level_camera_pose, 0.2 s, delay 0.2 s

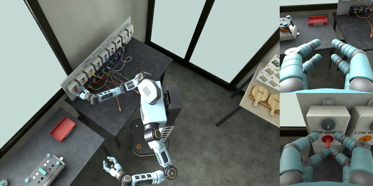R -499 1517 782, -76 37 53, 57 -2 82, 29, tips 19 -23 131, 19 23 131, -19 12 133, -19 2 127. L -192 1477 192, -65 42 63, 70 0 72, 21, tips 19 19 131, 19 -19 131, -19 -19 131, -19 19 131. Base. Camera 1731, 2 89 45, 100 -3 0
R375879446424537553557498582029t500500500i500500500m500500500r500500500 L452869298435542563570500572021t500500500i500500500m500500500r500500500 B500500500

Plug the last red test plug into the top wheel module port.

R380878443424537553556498583022t500504500i500496500m500508498r500477503 L452869298435542563570500572022
